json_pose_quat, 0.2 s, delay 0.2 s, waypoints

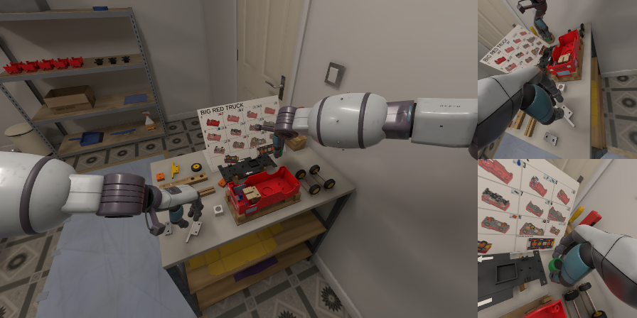R 871 -158 128, 5 0 -100, 96 -27 4, 31, tips 22 32 153, 33 83 155, 8 85 154. L 526 166 121, 0 -1 -100, -83 55 0, 13, tips 22 -41 153, 33 -74 155, 9 -75 154. Base. Camera 195 2 662, 76 2 -66, 2 -100 0
{"right": {"position": [0.871, -0.158, 0.128], "rotation": [0.015, 0.796, 0.605, 0.017], "gripper": 0.031, "thumb": [0.022, 0.032, 0.153], "index": [0.033, 0.083, 0.155], "middle": [0.008, 0.085, 0.154]}, "left": {"position": [0.526, 0.166, 0.121], "rotation": [0.002, 0.472, -0.881, 0.003], "gripper": 0.013, "thumb": [0.022, -0.041, 0.153], "index": [0.033, -0.074, 0.155], "middle": [0.009, -0.075, 0.154]}, "base": [0.000, 0.000, 0.000]}

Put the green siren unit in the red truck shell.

{"right": {"position": [0.762, -0.122, 0.151], "rotation": [0.015, 0.866, 0.500, 0.007], "gripper": 0.017, "thumb": [0.023, 0.047, 0.150], "index": [0.032, 0.075, 0.152], "middle": [0.008, 0.077, 0.151]}, "left": {"thumb": [0.022, -0.042, 0.153]}}
